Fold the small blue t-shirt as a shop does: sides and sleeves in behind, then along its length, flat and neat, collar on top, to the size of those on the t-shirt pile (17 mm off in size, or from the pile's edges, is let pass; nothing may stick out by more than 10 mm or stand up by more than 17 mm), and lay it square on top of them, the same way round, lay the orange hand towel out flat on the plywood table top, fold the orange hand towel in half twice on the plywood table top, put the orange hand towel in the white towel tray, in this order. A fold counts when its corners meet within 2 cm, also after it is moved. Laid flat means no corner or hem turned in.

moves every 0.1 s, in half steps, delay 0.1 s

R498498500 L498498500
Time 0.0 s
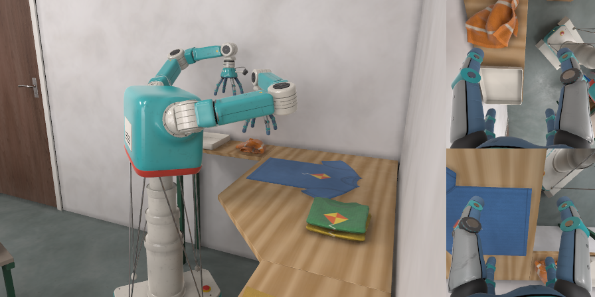C516 R539589622500600501463499593126t500427623i572500623m500572623r428500623e550547551 L508564715500600500536500407126t500573623i573500623m500427623r427500623e442524741

Ri502500499r498500499
Ri509500496r491500496
Ri512500494r488500494
Ri519500488r481500488
Ri515500490r485500490
Ri511500492r489500492
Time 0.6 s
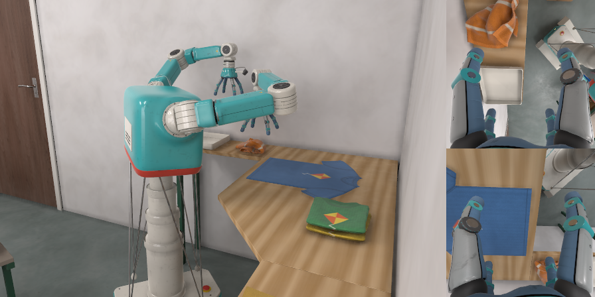C516 R539589622500600501463499593126t500427623i584500618m500572623r416500618e550547551 L508564715500600500536500407126t500573623i573500623m500427623r427500623e442524741

Ri507500495r493500495 L498496498
hold
hold
Li502500499r498500499
Ri501500499r499500499 Li508500496r492500496
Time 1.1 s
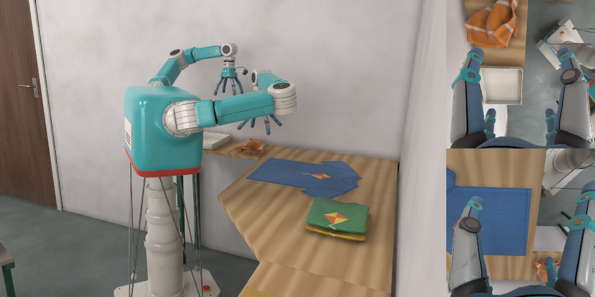C516 R539589622500600501463499593126t500427623i595500609m500572623r405500609e550547551 L508564715500600500536500407126t500573623i573500623m500427623r427500623e442524741

Li514500492r486500492
Li519500488r481500488
Li515500491r485500491
Li511500492r489500492
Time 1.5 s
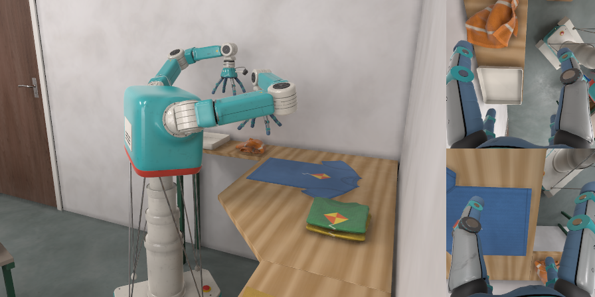C516 R539589622500600501463499593126t500427623i595500610m500572623r405500610e550547551 L508564715500600500536500407126t500573623i588500615m500427623r412500615e442524741

hold
Li503500497r497500497
hold
B505500500
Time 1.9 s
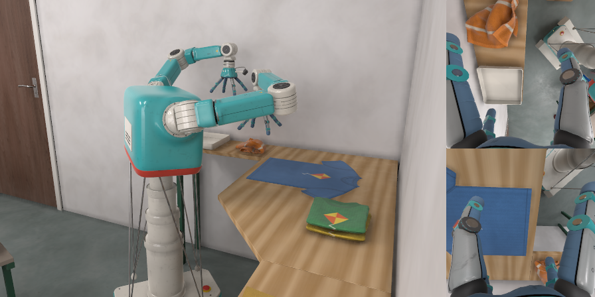C516 R539589622500600501463499593126t500427623i595500610m500572623r405500610e550547551 L508564715500600500536500407126t500573623i596500609m500427623r404500609e442524741

B517500500
B532500500
B544500500
B551500500
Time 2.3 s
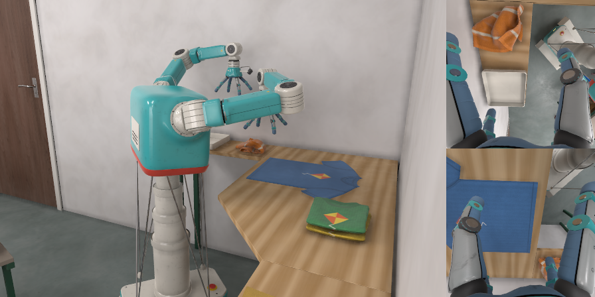C516 R551589627500600501463499593126t500427623i595500610m500572623r405500610e562547556 L520564719500600500536500407126t500573623i596500608m500427623r404500608e454524745

B551500500
B546500500
B534500500
B519500500
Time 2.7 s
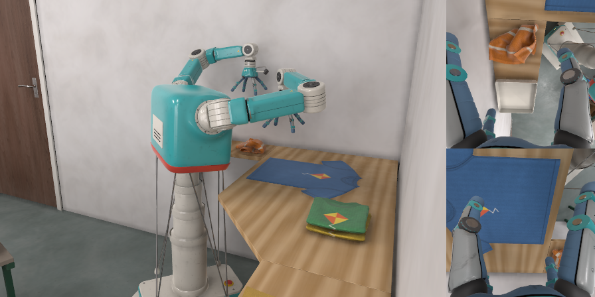C516 R568589633499600501463499593126t500427623i595500610m500572623r405500610e577547561 L537564726500600500536500407126t500573623i596500608m500427623r404500608e468524751

hold
hold
hold
hold
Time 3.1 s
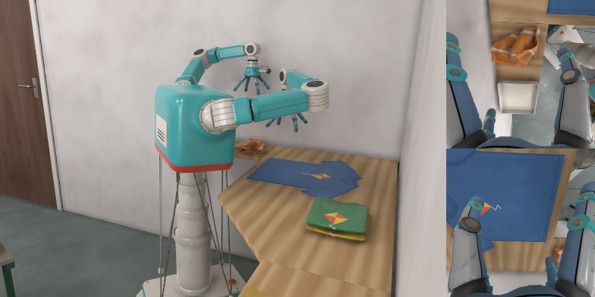C516 R569589634500600501463499593126t500427623i595500610m500572623r405500610e581547563 L539564727500600500536500407126t500573623i596500608m500427623r404500608e472524753

hold
R496496498
hold
hold
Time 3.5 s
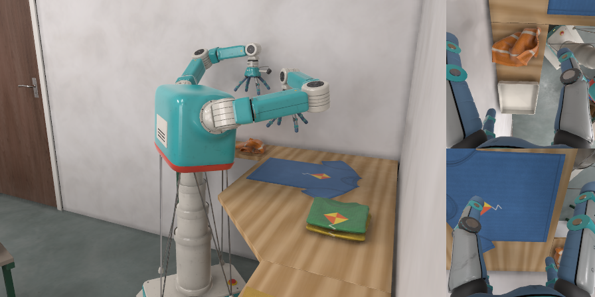C516 R570589634500600501463499593126t500427623i595500610m500572623r405500610e581547563 L539564727500600500536500407126t500573623i596500608m500427623r404500608e473524753

R506502492500504500500t500501500m500499500 L497502484500504500500t500499500m500502500
R513506485500508500500t500505501i501500499m500493502r499500499 L496506466500508500500t500495502i500500501m500507503r500500501
R523512475500510500500t500503500m500497500 L495514448500512500500t500497500m500503500
R532518470500514500500t500506502m500491503 L494520436500514500500t500494502i499500501m500509503r501500501
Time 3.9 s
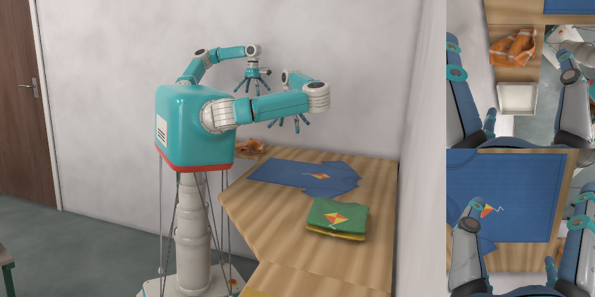C516 R572590632500600501467499594126t500430624i595500610m500569624r405500610e581547561 L539565722500600500532500405126t500570624i597500608m500431624r403500608e473524753

R534518468500516500500t500516503i499500501m500476504r501500501 L494522428500516500500t500485503i495500504m500523504r505500504
R532518466500516500500t500503499i502500498m500498499r498500498 L494522426500516500500t500498499i500500499m500501499r500500499
R532518468500516498500t500499498i502500498r498500498 L494524430500516500500t500501498i501500499m500496497r498500499
R532518468500514498500t500496497m500508496 L494526432500516500500t500504497i503500498m500492496e531494484
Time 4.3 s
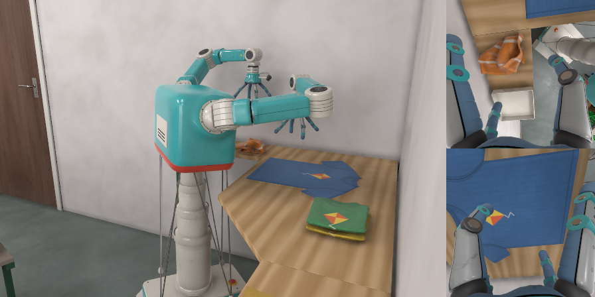C516 R579595625499600501478499598104t500439625i594500610m500557626r406500610e582550554 L538571707500600500521500402106t500562625i594500610m500442626r406500610e479524750

R534518468500514500500t500501499m500502498 L496526432498516498500t500499499m500498498e533492480
R534518468500516500500t500505500m500498499 L496526430498516498500t500495499m500505499
R534518468498516500500t500506500m500497500 L496528432500514500500t500493500m500503500
R532518468498516500500t500505500m500496500 L496530434500514500500t500495500m500507500
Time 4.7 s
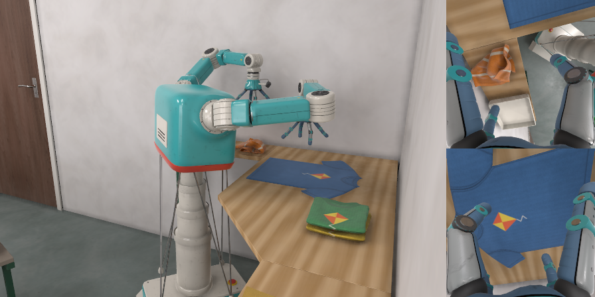C516 R588600618500600500491500600107t500440623i594500610m500561623r406500610e581553546 L537578690500600500508500400106t500560623i597500608m500440624r403500608e489523745

R532518468500516500500m500496500 L496532432500516500500m500504500
R532518468500516500500t500505500m500492500 L496532434500516500500t500495500m500507500
R534518468500514500500m500496500 L496530434498516500500t500493500m500504500
R534518468500514498500t500505500m500496500 L498532436498516500500t500491500m500504500e544502460
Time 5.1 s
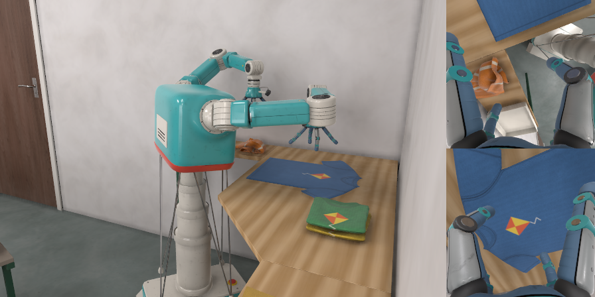C516 R595604612499600500501500600097t500445623i594500610m500555623r406500610e581555541 L536585678500600500497500400097t500555623i596500608m500445624r403500608e497524740

R532518468500516498500t500506500m500496500 L498534436500516500500m500504500e547504457
R532516468500516500500m500492500 L498534436500514498500t500497500m500504500e547510455
R534516468500516500500t500506500m500496500 L498536436500514498500t500496500m500504500e547514455
R532518468500516500500m500496500 L498538438500516500500m500508500e547516451
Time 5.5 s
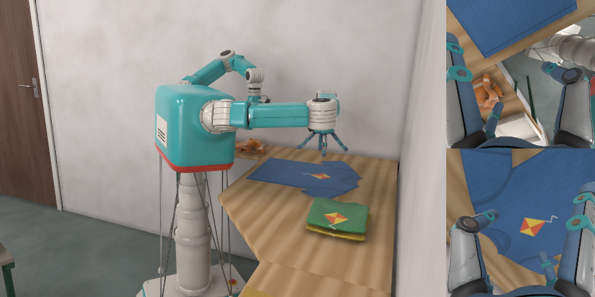C516 R603609604500600500514500599083t500452623i594500610m500549623r406500610e579558535 L536594662500600500484500401084t500548623i596500608m500450624r403500608e510526728

R532518468500516500500t500506500m500496500 L500540436500516500500t500494500m500504500e545518448
R532518468500514500500t500507500m500491500 L498542438500514500500t500496500m500507500
R534518468500514498500t500504500m500495500 L498542438498514500500t500496500
R534518468500516498500t500504500m500495500 L499542440498514500500t500495500m500505500
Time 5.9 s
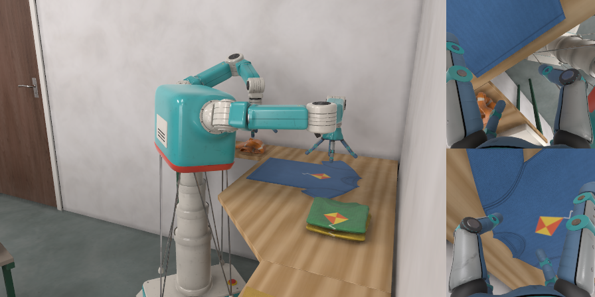C516 R611614597500600501526499597070t500459623i594500610m500543623r406500610e578560532 L536604648500600500473500404072t500542623i596500608m500457624r403500608e519530716

R532518468498516500500t500505500m500495500 L499544440500514500500t500495500m500505500
R532518468498516500500t500505500m500495500 L499546440500516500500t500495500m500505500
R532518470500514500500t500505500m500495500e496502492 L499546440500516498500t500495500m500505500
R532516470500514500500t500505500m500495500 L499546442500514498500t500495500m500505500
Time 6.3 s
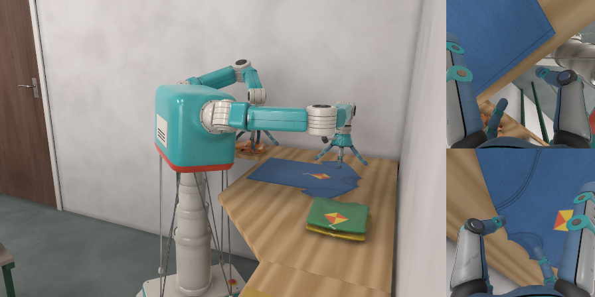C516 R619618590500600500537500593061t500464623i595500610m500538624r405500610e578561530 L536614635500600500462500407061t500536623i596500608m500462624r403500608e526537703

R525512475500512498500m500494500 L499538454500510500500t500496500m500506500
R517508481500510498500t500503499m500496499 L500528468498508500500t500496499m500506499
R509502490t500509498i500500499m500487497r500500499 L499512482t500490497i498500502m500514496r504500503
Rt500501500i502500498m500498500r498500498 Lt500499500i499500500m500502500r501500500
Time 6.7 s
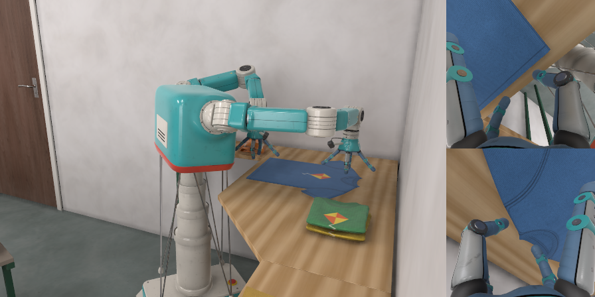C516 R623621586500600500544500590051t500468623i595500610m500533623r405500610e578562530 L536621628500600500457500410050t500531623i596500608m500468623r404500608e529542696

R498498500i503500497 Lt500502501r499500500
Rt500496501i502500498r498500498 L498498500i501500499
Ri502500498r498500498 Li503500497
R498496500 Li503500497
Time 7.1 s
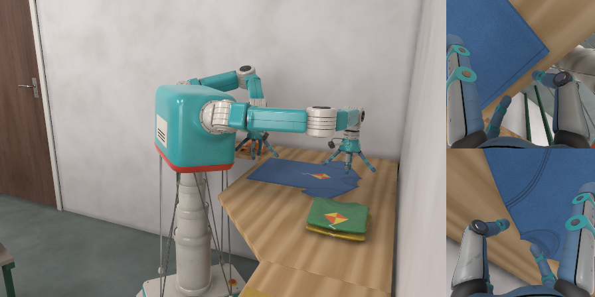C516 R623621586500600500543500590049t500469623i593500611m500531623r407500611e578562530 L536621628500600500457500410049t500531623i594500611m500469623r404500608e529542696

R498494500i502500498r498500498 L498496500i503500497m500499500
R498492502
Ri502500498 L498496500
Ri502500498r498500498
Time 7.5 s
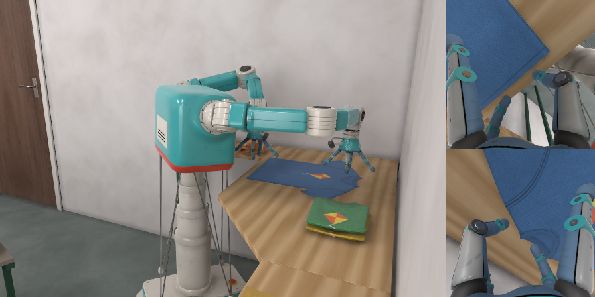C516 R623620587500600500543500590049t500469623i592500612m500531623r408500612e578562530 L536621628500600500457500410050t500531623i593500611m500469623r404500608e529542696

Ri502500498r496500496
Ri502500498
R498500500 L498500500
R498508500 L498510500
R498520500 L498520500
R500530500i504500497 L498530500
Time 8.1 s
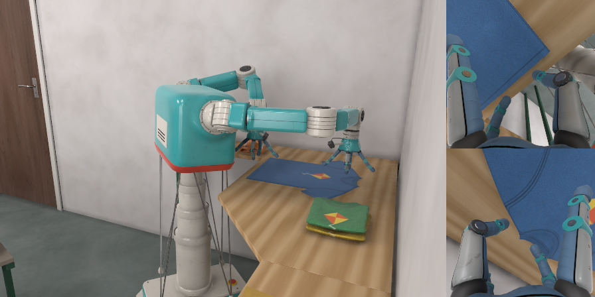C516 R623622587500600500543500590049t500469623i590500614m500531623r408500612e578563530 L536622628500600500457500410050t500531623i593500611m500468623r404500608e530544696

R502536502 L498538502e505516490
R502540502 L500540502e505518488
R500538502i503500497 L500538502e505520490
R500538504i503500497 L498538500e506530494
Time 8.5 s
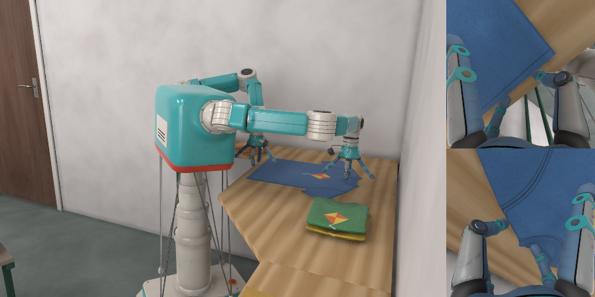C516 R624629587500600500543500590049t500469623i593500612m500531623r408500612e578566531 L536630628500600500457500410050t500531623i593500611m500468623r404500608e530546694

R500534502i503500497 L498534500e504526496
R500526502 L498528502
R498520500 L498518502
R502500500 L500502500
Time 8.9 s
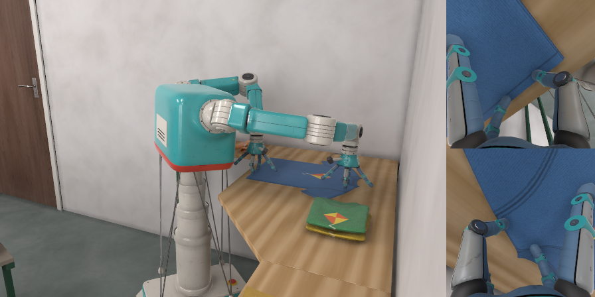C516 R623638588500600500543500590049t500469623i593500612m500531623r408500612e578570533 L536638628500600500457500410050t500531623i593500611m500468623r404500608e531552693

hold
hold
hold
hold
R498500500 L498500500
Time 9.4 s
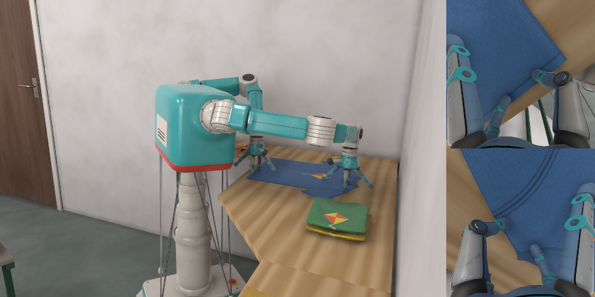C516 R624638588500600500543500590049t500469623i593500611m500531623r408500612e578571533 L536638629500600500457500410050t500531623i593500611m500468623r404500608e531552693

R498504500 L498504500
hold
hold
L500498498
